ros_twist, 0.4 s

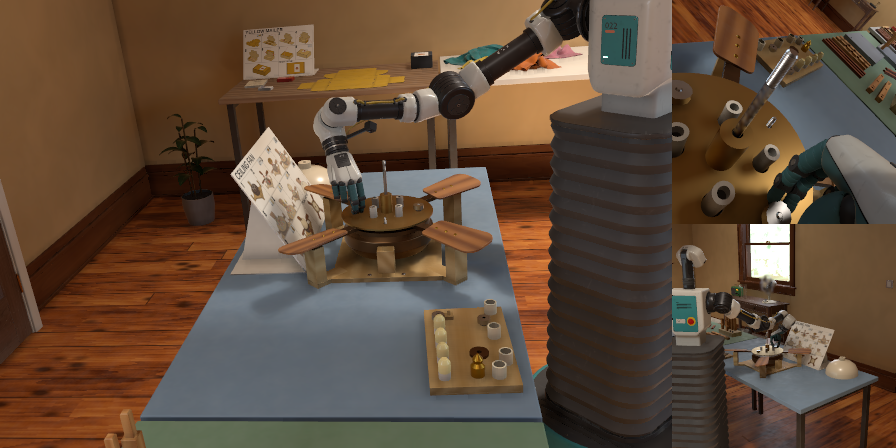R 532 -413 891, -5 2 -100, 41 91 0, 17, tips 15 29 124, 24 60 125, 6 61 126, -10 40 64, -21 39 58. Base. Camera 1526 898 1524, -53 -76 -38, -79 61 -9

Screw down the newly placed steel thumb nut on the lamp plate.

twist: {linear: {x: -0.002, y: 0.002, z: 0.002}, angular: {x: 0.00, y: 0.01, z: -0.79}}
gripper: {position: 0.002}
thumb: {thumb_x: 0.004, thumb_y: 0.008, thumb_z: -0.004}
index: {index_x: -0.002, index_y: -0.006, index_z: -0.003}
middle: {middle_x: -0.002, middle_y: -0.008, middle_z: -0.005}
ring: {ring_x: 0.000, ring_y: 0.000, ring_z: -0.009}
little: {little_x: 0.002, little_y: 0.001, little_z: -0.006}
cmd_vel: {linear: {x: 0.000, y: 0.000}, angular: {z: 0.000}}
